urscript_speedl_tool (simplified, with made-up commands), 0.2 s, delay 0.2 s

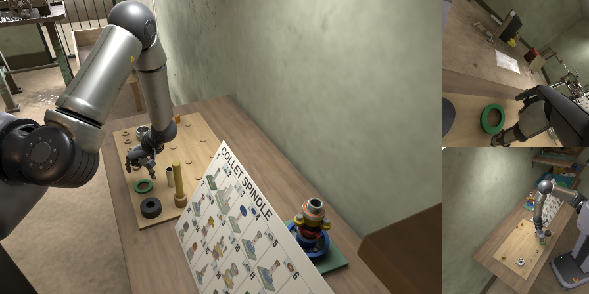R -251 659 701, 0 100 1, -94 0 34, 50, tips 13 -3 105, 12 82 105, 5 36 62, -8 34 55. Base. Camera 730, -1 62 78, 100 1 0

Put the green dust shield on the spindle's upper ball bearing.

speedl(in_tool([-0.003, -0.001, 0.077, 0.00, 0.00, 0.00]), a=5)
rq_move(98)
set_thumb([0.000, 0.000, 0.000])
set_index([0.000, 0.000, 0.000])
set_middle([0.000, 0.000, 0.000])
set_ring([0.000, 0.000, 0.000])
set_base([0.000, 0.000, 0.00])
